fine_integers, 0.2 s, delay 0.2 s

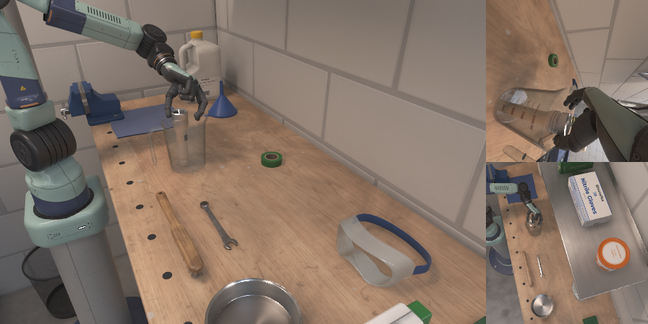R 148 353 160, 61 -39 -69, 50 86 -5, 61, tips 15 9 124, 24 84 126, 7 84 125, -10 41 65, -22 40 58. Camera 1003 112 518, -78 38 -51, 45 89 -2
14784,35274,15987,5886,22727,-3158,6091,1468,852,12415,2401,8439,12562,659,8446,12545,-974,4087,6467,-2184,3983,5773

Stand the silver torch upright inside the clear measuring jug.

12554,36666,24385,5881,22723,-3151,6013,1465,944,12428,2409,8499,12573,655,8511,12559,-974,3987,6566,-2088,3982,5895
